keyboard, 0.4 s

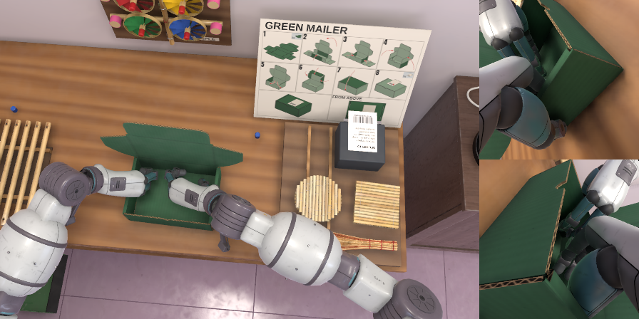R -137 1250 368, 0 81 59, -97 -14 19, 35, tips 21 30 153, 29 86 155, 6 86 154. L -292 1247 381, -4 87 50, -99 -9 8, 5, tips 21 -55 151, 30 -79 154, 6 -80 151. Base. Camera 2100, 0 95 32, 100 0 0

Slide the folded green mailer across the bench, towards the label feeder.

L> x5 thumb 1 -7 -3 index 0 4 -1 middle 0 3 -1 B -3 0 0.0
